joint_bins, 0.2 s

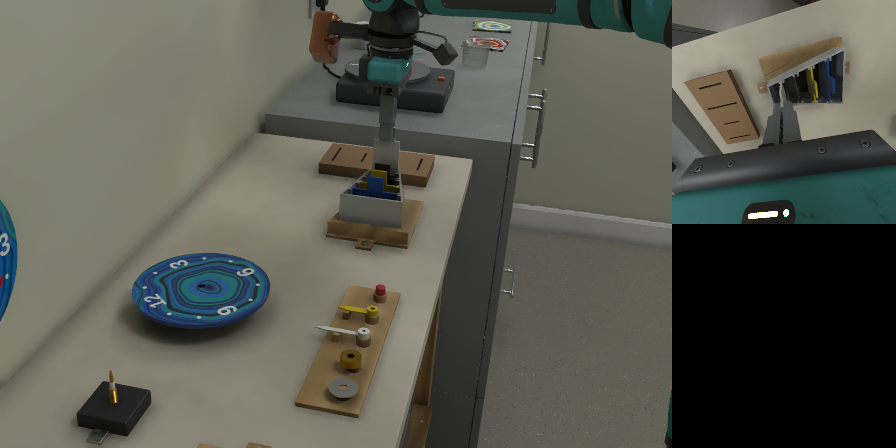R joints -1 -3 100 0 83 -33, 627 6 133, 0 0 -100, -55 84 0, 2. Camera -171 854 568, 65 -61 -46, -67 -74 3

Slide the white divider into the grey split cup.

128 128 133 128 122 128 0
